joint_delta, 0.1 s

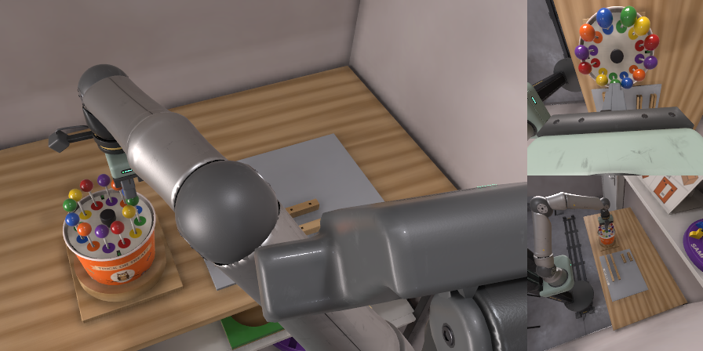R joints -58 34 -47 87 25 71 98, 530 246 228, 0 0 -100, 100 0 0, 0. Torso joints 527. Camera -118 286 944, 61 -28 -74, -39 -92 3

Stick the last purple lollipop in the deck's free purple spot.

R501501501504501495498501
